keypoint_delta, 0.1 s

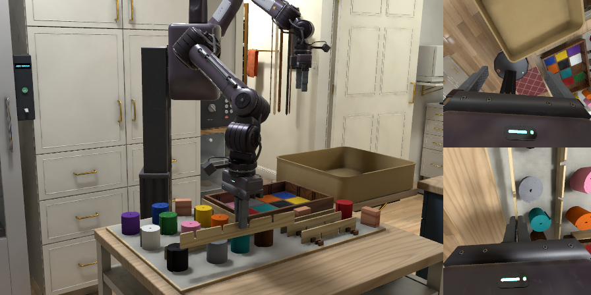R 51 415 1098, 0 100 0, -50 1 86, 3. L 299 150 1819, 0 100 0, 2 0 -100, 110. Base. Camera 523, 0 21 98, 100 -1 0

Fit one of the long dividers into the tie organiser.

R510492544497501505502500497 L501500500499500500499500500 B500500500
